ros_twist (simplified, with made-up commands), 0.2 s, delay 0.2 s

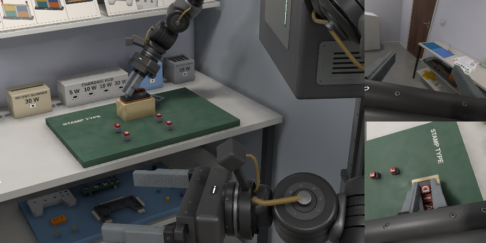R 458 -636 111, 57 30 -76, 46 -89 0, 21. L 390 410 365, 96 -25 -7, -25 -97 1, 110. Camera 344 970 727, -3 -91 -41, -100 4 -2

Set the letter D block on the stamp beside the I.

right_twist: {linear: {x: 0.000, y: 0.000, z: -0.006}, angular: {x: 0.00, y: 0.00, z: 0.00}}
right_gripper: {position: 0.016}
left_twist: {linear: {x: 0.000, y: 0.000, z: 0.000}, angular: {x: 0.00, y: 0.00, z: 0.00}}
left_gripper: {position: 0.110}
